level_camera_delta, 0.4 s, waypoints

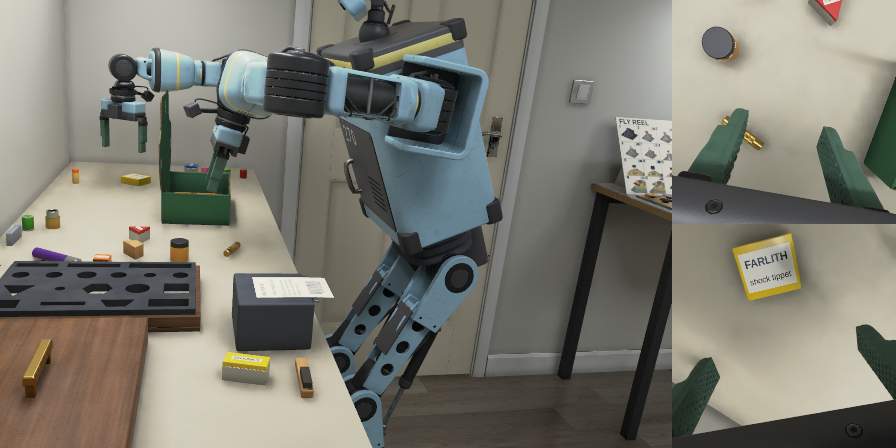R -558 316 1667, 0 100 -1, 94 0 -35, 110. L -231 295 1231, -25 96 -7, -25 0 97, 56. Base. Camera 434, 2 28 96, 100 -9 0

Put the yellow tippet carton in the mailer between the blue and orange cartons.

R508528527500500500478 L500501500 B500500500
